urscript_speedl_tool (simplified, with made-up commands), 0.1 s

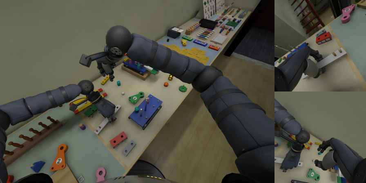R -130 348 365, 0 100 0, -68 0 73, 33, tips 15 23 124, 24 71 125, 7 71 125, -10 41 66, -21 39 59. L -166 600 277, 0 100 -1, -85 0 53, 21, tips 15 -27 124, 24 -63 125, 6 -63 125, -10 -43 56, -22 -42 51. Base. Head 0 52. Camera 621, 0 78 62, 100 0 0

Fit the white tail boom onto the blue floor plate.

right: speedl(in_tool([0.000, 0.000, 0.000, 0.00, 0.00, 0.00]), a=5)
right: rq_move(167)
right: set_thumb([0.000, 0.000, 0.000])
right: set_index([0.000, 0.000, 0.000])
right: set_middle([0.000, 0.000, 0.000])
right: set_ring([0.000, 0.000, 0.000])
right: set_little([0.000, 0.000, 0.000])
left: speedl(in_tool([-0.001, 0.001, 0.017, 0.00, 0.00, 0.00]), a=5)
left: rq_move(239)
left: set_thumb([0.000, 0.000, 0.000])
left: set_index([0.000, 0.000, 0.000])
left: set_middle([0.000, 0.000, 0.000])
left: set_ring([0.000, 0.000, 0.000])
left: set_little([0.000, 0.000, 0.000])
set_base([0.000, 0.000, 0.00])
set_head([0.00, 0.00])
